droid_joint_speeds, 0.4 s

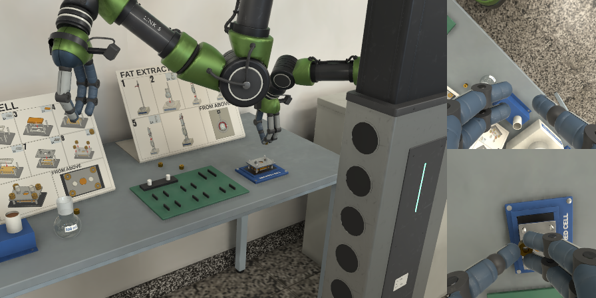R joints -30 -12 94 -26 -49 -137, 404 -75 99, 0 0 -100, -100 3 0, 2, tips 0 -10 145, 12 10 146, -12 8 147. L joints 62 0 128 -39 -107 -129, 190 568 369, 0 0 -100, -67 74 0, 19, tips 0 19 146, 12 -17 146, -12 -17 146. Torso joints 804. Base. Camera -678 854 681, 75 -53 -40, -57 -82 2

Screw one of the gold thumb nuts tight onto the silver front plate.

[0.08, 0.01, -0.13, 0.29, 0.29, -0.54, 1.00, 0.000, 0.000, 0.000, 0.000, 0.000, 0.000, 0.000, 0.000, 0.000, 0.00, 0.00, 0.00, 0.00, 0.00, 0.00, 0.84, 0.000, 0.000, 0.000, 0.000, 0.000, 0.000, 0.000, 0.000, 0.000, 0.000, 0.000, 0.000, 0.000]
